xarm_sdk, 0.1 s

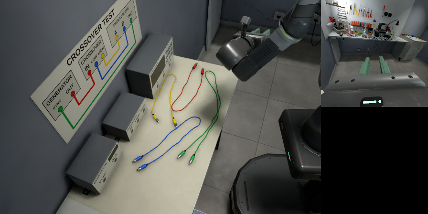R 264 -321 316, -60 -77 -21, -79 55 27, 28. Camera 522 497 938, 12 -59 -80, -99 -8 -9
arm.set_servo_cartesian([263.9, -321.4, 315.9, 127.6, -70.1, -74.1])
arm.set_gripper_position(218)

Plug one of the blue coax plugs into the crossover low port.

arm.set_servo_cartesian([293.1, -297.2, 300.8, 132.0, -69.1, -69.7])
